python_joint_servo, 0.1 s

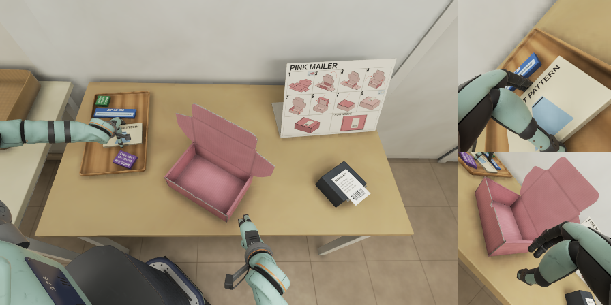R joints 32 55 -30 125 77 -68 26, 435 -135 163, 13 16 -98, 63 75 20, 30, tips 12 18 105, 18 61 105, 4 61 105. L joints 19 75 -42 101 48 -76 118, 431 495 17, 2 3 -100, -64 -77 -4, 81, tips 13 16 101, 18 -92 103, 4 -92 104. Torso joints 281. Base. Camera 273 -190 897, 39 31 -87, 67 -74 4
right.servo_j([0.552, 0.957, -0.523, 2.177, 1.344, -1.178, 0.454])
right.gripper.move(0.030)
right.move_thumb(0.012, 0.018, 0.105)
right.move_index(0.018, 0.061, 0.105)
right.move_middle(0.004, 0.061, 0.105)
left.servo_j([0.338, 1.317, -0.731, 1.768, 0.835, -1.334, 2.067])
left.gripper.move(0.081)
left.move_thumb(0.013, 0.016, 0.101)
left.move_index(0.018, -0.092, 0.103)
left.move_middle(0.004, -0.092, 0.104)
torso.move(0.281)
base.move(0.000, 0.000, 0.000)

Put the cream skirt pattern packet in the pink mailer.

right.servo_j([0.551, 0.958, -0.523, 2.178, 1.344, -1.178, 0.454])
left.servo_j([0.341, 1.345, -0.716, 1.800, 0.870, -1.357, 2.070])
left.gripper.move(0.080)
left.move_thumb(0.012, 0.009, 0.102)
left.move_index(0.018, -0.083, 0.106)
left.move_middle(0.004, -0.088, 0.105)
